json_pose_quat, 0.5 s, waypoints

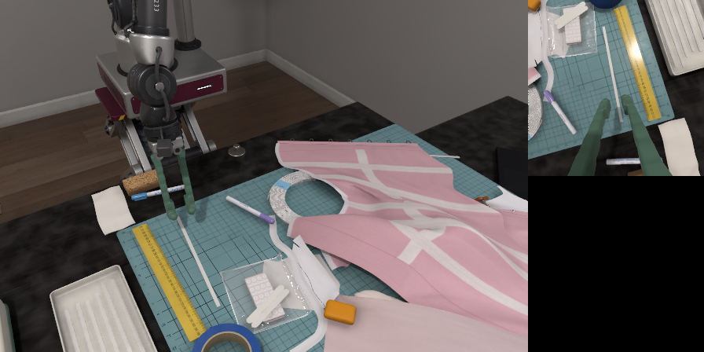R 526 -122 76, 26 -3 -96, -9 -100 0, 22. Camera 1145 -305 657, -66 41 -62, 53 85 0
{"arm": {"position": [0.526, -0.122, 0.076], "rotation": [0.007, 0.990, -0.046, 0.133], "gripper": 0.022}}

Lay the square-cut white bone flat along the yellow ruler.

{"arm": {"position": [0.525, -0.124, 0.072], "rotation": [0.008, 0.990, -0.047, 0.134]}}
